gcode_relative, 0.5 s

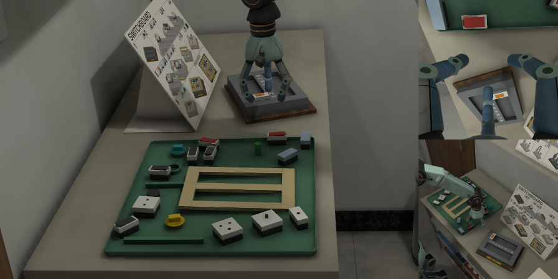R 400 -216 111, 0 -1 -100, 84 -54 0, 64, tips 0 -40 147, 34 20 147, -34 20 147. Base. Camera 293 1327 770, 15 -88 -45, -99 -12 -9

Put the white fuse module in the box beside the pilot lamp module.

G91 G1 X-32.2 Y133.5 Z0.1 A-0.3 B0.3 C-21.6 S65.8
